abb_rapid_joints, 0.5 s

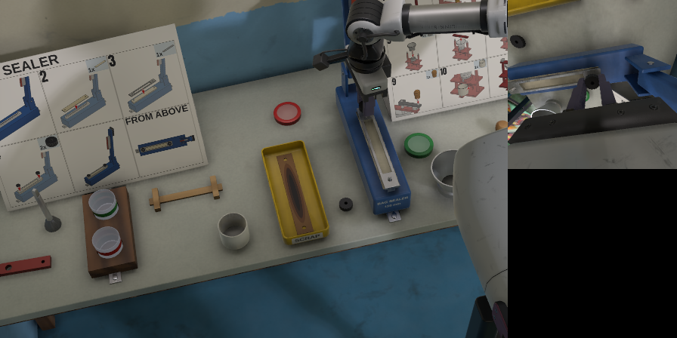R joints 30 99 -100 97 -82 79 -28, 744 162 105, 0 0 -100, 100 7 1, 24. Torso joints 657. Camera -313 453 1384, 60 -3 -80, -19 -98 -10
MoveAbsJ [30.1,99.4,-99.7,97.5,-82.0,79.0,-28.0], vmax, fine, tool0;
g_MoveTo 23.8;
Set_torso [657.1];

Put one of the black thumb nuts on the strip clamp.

MoveAbsJ [29.9,98.6,-100.5,97.3,-82.8,78.3,-28.0], vmax, fine, tool0;
g_MoveTo 0.1;
